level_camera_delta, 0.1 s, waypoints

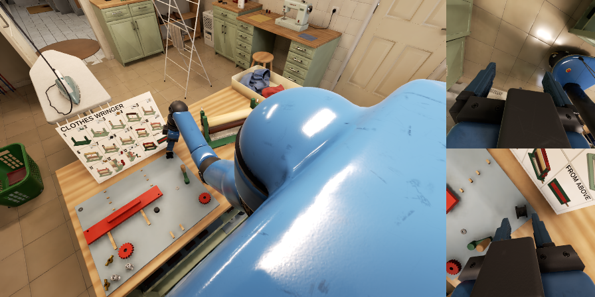R -267 703 600, -36 93 -6, -19 0 98, 44. L -622 784 -458, 0 100 0, 57 0 82, 94. Base. Head -55 51. Camera 1627, 0 77 63, 100 0 0

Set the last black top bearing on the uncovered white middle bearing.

R487555498500501500500 L500500500 B500500500 E502501
